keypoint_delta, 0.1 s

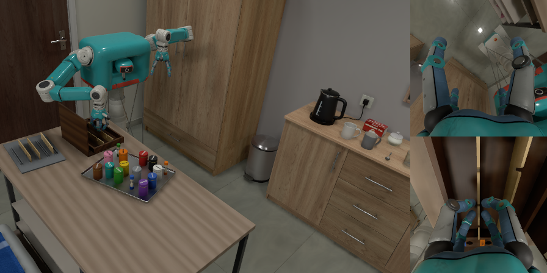R -470 1016 1664, 0 100 -1, -100 0 -7, 20, tips 0 -17 123, 16 0 123, 0 16 124, -17 0 124. L -176 763 1975, 0 100 0, -67 0 -74, 126, tips 0 73 123, 73 0 123, 0 -73 123, -73 0 123. Base. Camera 1071, 6 51 86, 99 -12 0

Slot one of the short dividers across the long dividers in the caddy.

R489471511505501497495501501t500500500i500500500m500501500r500500499 L500500500 B500500500
